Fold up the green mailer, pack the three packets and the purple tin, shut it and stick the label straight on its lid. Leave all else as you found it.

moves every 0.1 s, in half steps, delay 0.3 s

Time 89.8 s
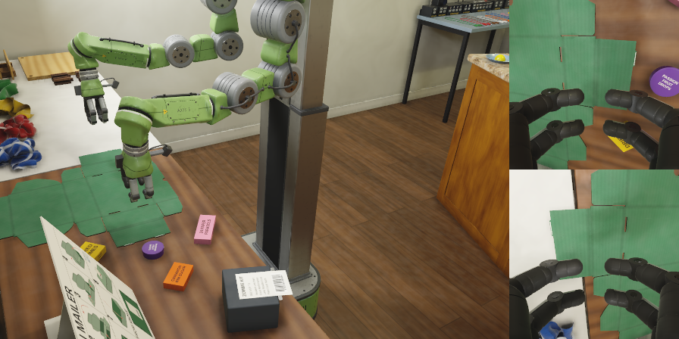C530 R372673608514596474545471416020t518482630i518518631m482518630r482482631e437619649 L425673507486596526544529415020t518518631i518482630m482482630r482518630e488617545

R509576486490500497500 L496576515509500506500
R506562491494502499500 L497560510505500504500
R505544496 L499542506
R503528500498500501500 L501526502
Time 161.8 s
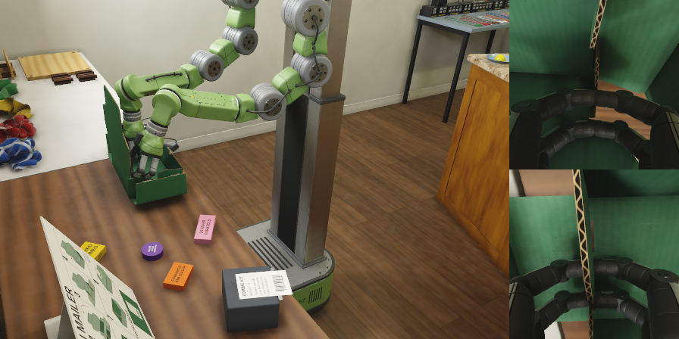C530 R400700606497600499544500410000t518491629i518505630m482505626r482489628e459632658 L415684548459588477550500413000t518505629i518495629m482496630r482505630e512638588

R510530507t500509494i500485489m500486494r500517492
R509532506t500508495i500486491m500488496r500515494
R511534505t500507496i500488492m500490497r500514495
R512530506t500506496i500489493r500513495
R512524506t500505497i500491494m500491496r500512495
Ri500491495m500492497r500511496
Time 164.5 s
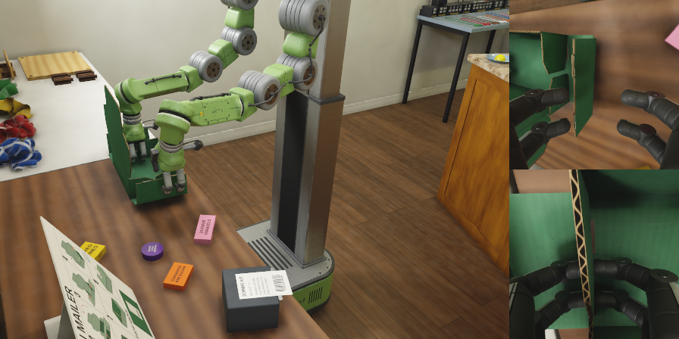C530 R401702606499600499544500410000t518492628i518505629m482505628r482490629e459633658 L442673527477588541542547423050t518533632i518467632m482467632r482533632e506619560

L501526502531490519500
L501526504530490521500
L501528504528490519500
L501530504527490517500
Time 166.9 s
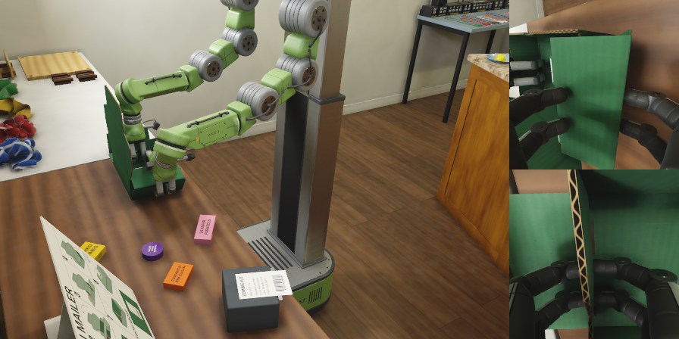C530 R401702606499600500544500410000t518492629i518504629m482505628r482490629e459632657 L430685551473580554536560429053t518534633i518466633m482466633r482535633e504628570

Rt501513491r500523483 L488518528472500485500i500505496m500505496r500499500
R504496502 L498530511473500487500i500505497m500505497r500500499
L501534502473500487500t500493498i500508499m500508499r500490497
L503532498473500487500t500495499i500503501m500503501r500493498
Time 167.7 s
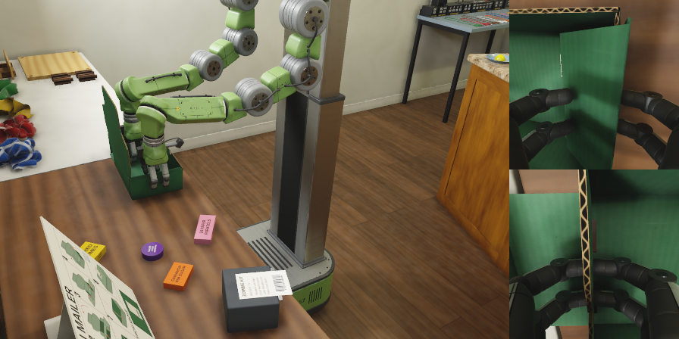C530 R402701607500600500545500410000t519492629i518504630m482505628r482490630e459632658 L426692557491598518544520413041t518529631i518473631m482473631r482529633e501631580

L499508486486500508500
L489502488484500522500
L483498490484500529500
L481496491483500532500
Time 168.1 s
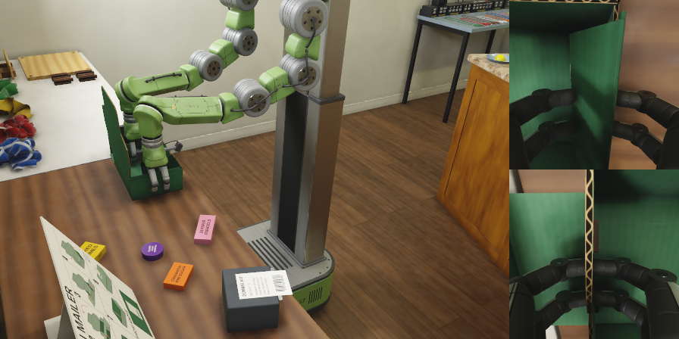C530 R402701606500600500545500411000t519492629i518504630m482505629r482490630e460632658 L427696554498600501545502411032t518523629i518476629m482475630r482523629e501633583

L480496492483500532500t500498500i500504500m500504500r500498500
L481496494484500529500i500504499
R501500502t499513491i500480485m500479484r500523482 L489498495485500531500t500497500i500506499m500504500r500497500
L498500497483500532500t500495498i500507498m500505498r500496499
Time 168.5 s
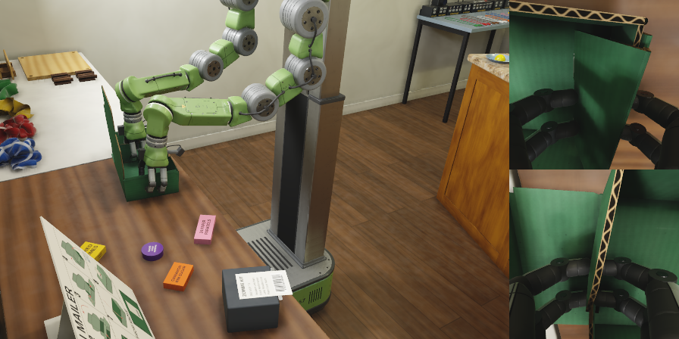C530 R402701606500600500545500411000t519492629i518504630m482505629r482490630e459632658 L423696551478597489545500411030t518523629i518477629m482478629r482522629e510639587

L503500498483500532500t500494498i500508498m500505498r500495499
L504502499483500532500t500494498i500509497m500505498r500495498
L506502501486500532500t500494499i500510498m500504499r500495499
L506504501487500529500i500510497m500504499r500495498
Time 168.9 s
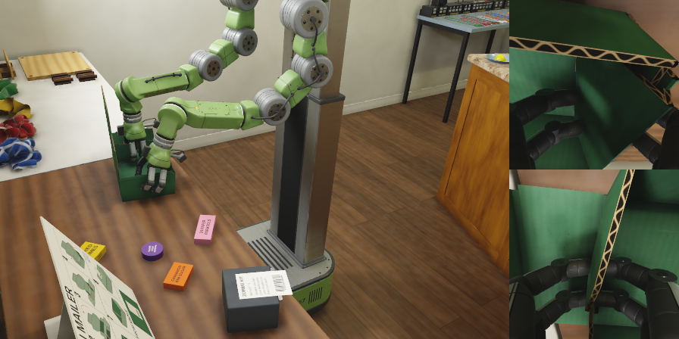C530 R402701606500600500544500410000t519492629i518505630m482505629r482490630e459632658 L420695550458588478545500411026t518521629i518479629m482482628r482519628e521644591

L504504499490500520500t500494499i500510497m500504499r500495498
hold
Lt500494498i500510496m500504498r500494497
hold
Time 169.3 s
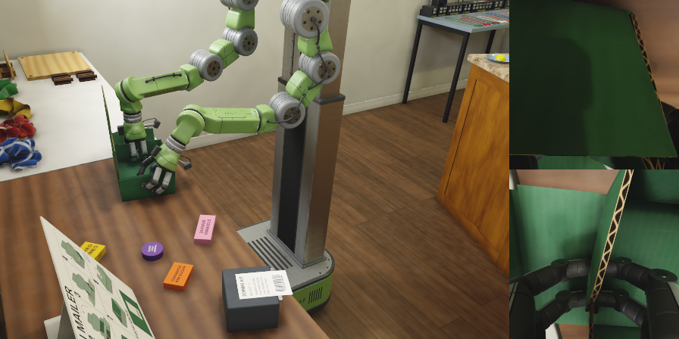C530 R402701607500600500544500410000t519492630i518505630m482505629r482490630e459632658 L420694550442576471545500411022t518519629i518481629m482485628r482516628e529647595

Lt500494497i500511495m500506497r500493496
hold
Lt500493497i500513494m500507496r500492495
hold
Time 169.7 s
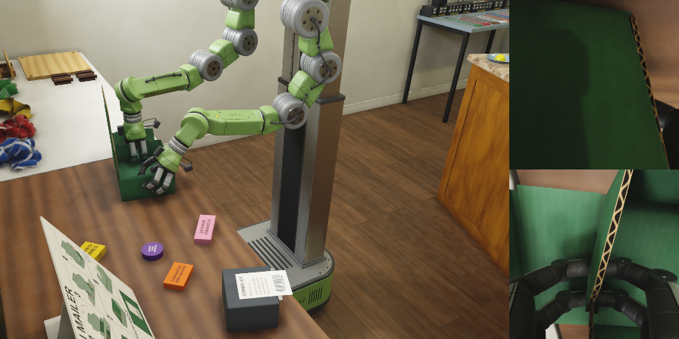C530 R402701606500600500544500410000t519492630i518505630m482505629r482490630e459632658 L420694550439573470544500410020t518518629i518482629m482486628r482515628e531647595

Lt500492497i500513493m500509496r500491495
R503496500
R503494500 Li500514492m500510495r500490494
Lt501492496i500515492r500489494
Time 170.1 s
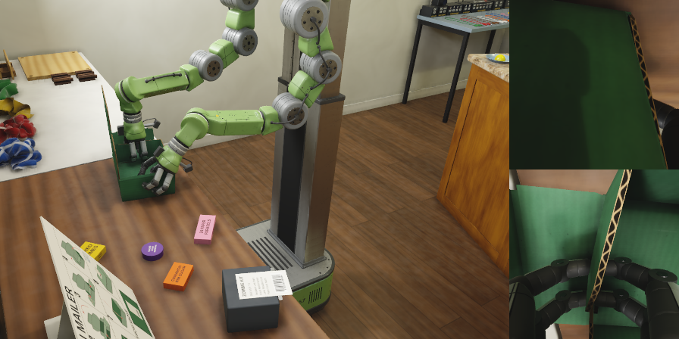C530 R402701607500600500544500410000t519492630i518505630m482505629r482490630e459632658 L420695549439573470544500410018t518517628i518483628m482486627r482514627e531647595

Lt501491496m500511494
hold
Lt500492497m500511494r500489494
hold
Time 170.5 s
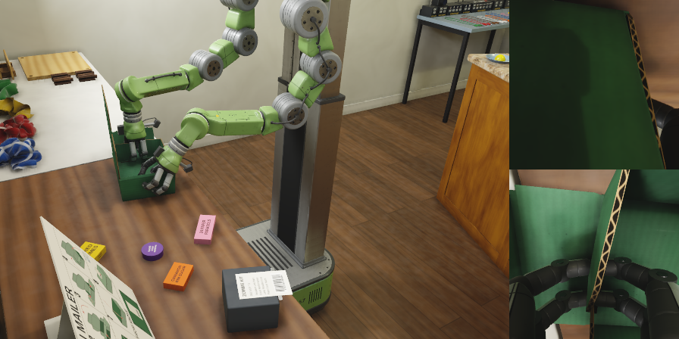C530 R402701607500600500544500410000t519492630i518505630m482505629r482490630e459632658 L421695549439573470544500410012t519515627i518487627m482488627r482513626e531647595

Lt499492496i500511493m500512492r500488493
hold
R503496500 Lt500495498i500507496m500508496r500493496
R503494500 L500498503t501499500i500501500m500502500r500499500
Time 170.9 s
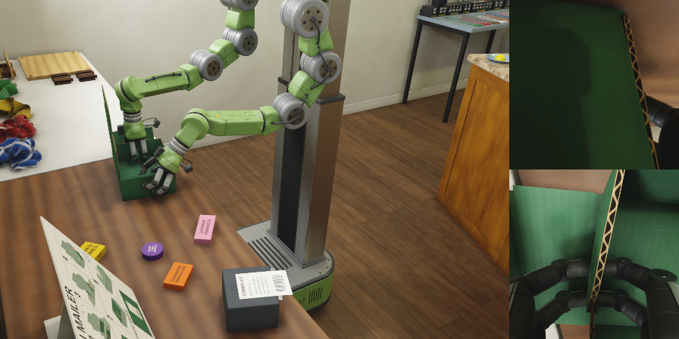C530 R402701607500600500544500410000t519492630i518505630m482505629r482490630e459632658 L421695549439573470544499410009t519514627i518489626m482488627r482512626e531647595

Lt500498502i500502501m500502501r500498502
L500500503t500492498i500510496m500511496r500490497
L501502502t500486493i500519489m500518489r500481489
Rt500512492m500479483r500524481 Lt500486492m500519487r500481488
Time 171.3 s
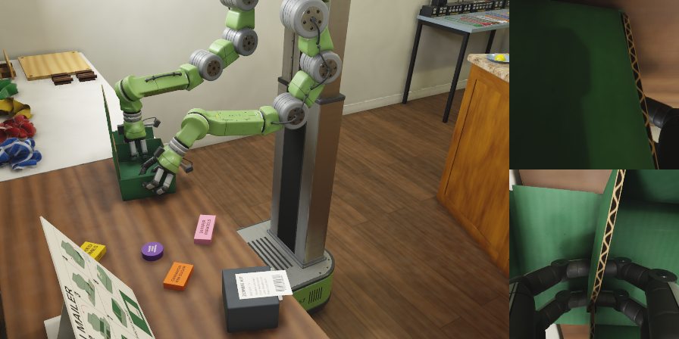C530 R402700607500600500544500410000t519492630i518505630m482505629r482490630e459631658 L421695549439573470544500410010t519515627i518488627m482488627r482512627e531647595

hold
L500502503r500483489
Lt500488493
hold
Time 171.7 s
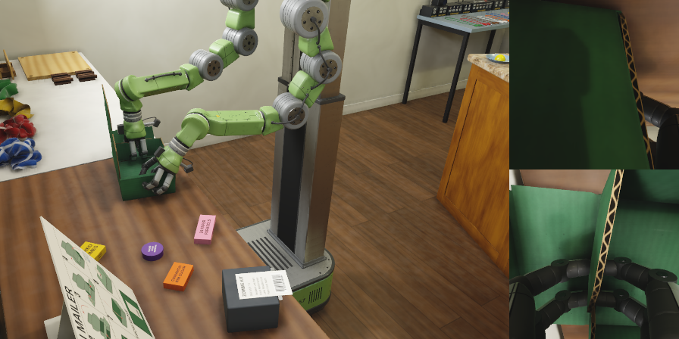C530 R402700607500600500544500410000t519492630i518504630m482505629r482490630e459631658 L421695549439573470544499410006t519512628i518491628m482489628r482510627e531647596

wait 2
L500504503t500490494i500515490m500517489r500485491
L500508503t500492496i500511493m500513492r500488494
L500516503t499494497i500508495m500510494r500491495
R502498499 L500522503t499495498i500506496m500508495r500493497
L500530503t500496499i500505498m500507497r500494498
L501534502t500497500i500504499m500505498r500495499
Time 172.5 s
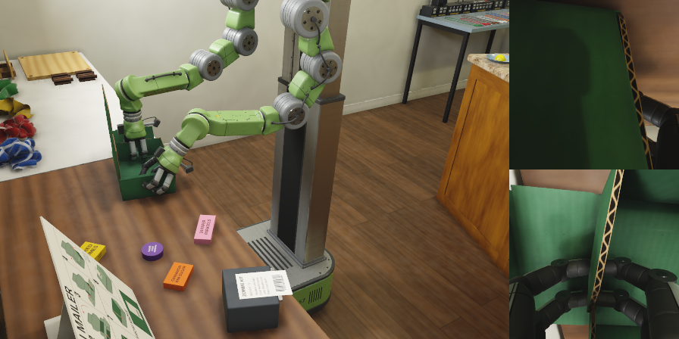C530 R402700607500600500544500410000t519492630i518504630m482505629r482490630e459631658 L421695549439573469544499410006t519512628i518491628m482489628r482511627e531647595

L501534502i500502500r500496499
L502536503t500497500m500504499
L504536502i500501500r500497499
L503536500t500497499m500503499
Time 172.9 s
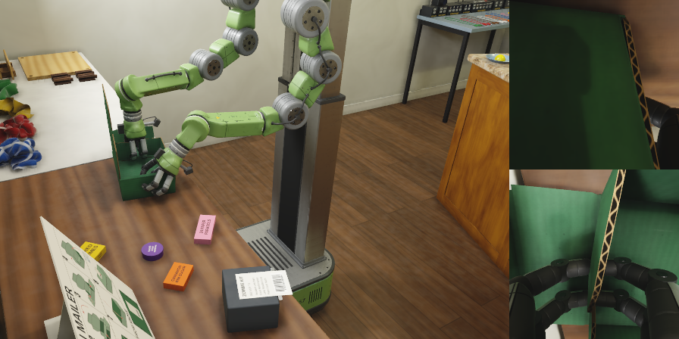C530 R402700607500600500544500410000t519492630i518504630m482505629r482490630e459631658 L420696549439573469544499410006t518513628i518492627m482489627r482511627e531648595

L503534500m500502500
L504530502
L504530502
Lt500498499r500497499
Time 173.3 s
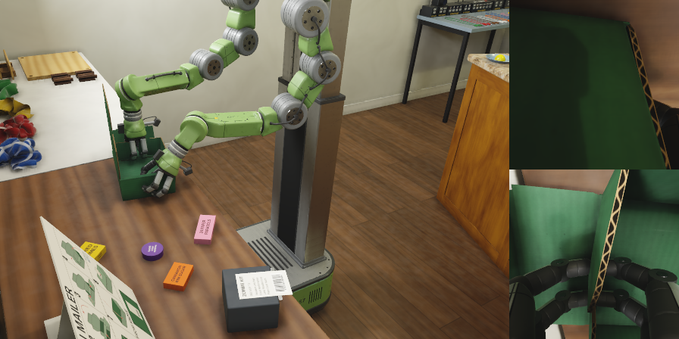C530 R402700607500600500544500410000t519492630i518504630m482505629r482490630e459631658 L420698550441574468546498411006t518514629i518492627m482490627r482512628e530648595

L504530502t500499500m500501500r500499500
Lt500501500i500499500m500499500r500501500
Lt500501500i500498500r500501500
L504528499t500502500m500497500r500501500
Ri501481485 Lt500502500i500496501m500497500r500502500
